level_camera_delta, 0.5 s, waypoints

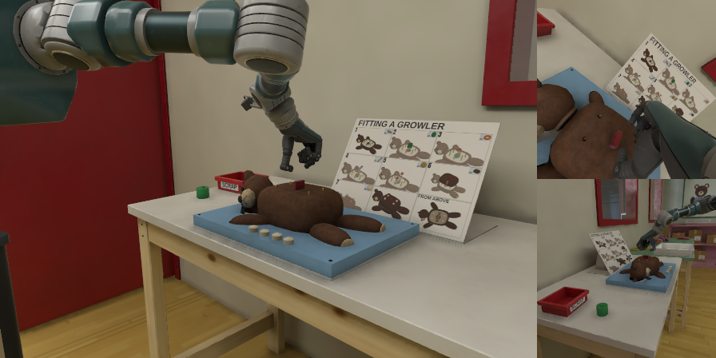R 72 186 987, 0 100 -1, 74 1 67, 27, tips 16 17 107, 16 76 107, 7 43 74, -10 40 66, -21 39 59. Base. Camera 308, 0 20 98, 100 2 0

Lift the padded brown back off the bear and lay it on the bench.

R500540499501500501501t500500500i500500500m500500500r500500500l500501499 B500500500
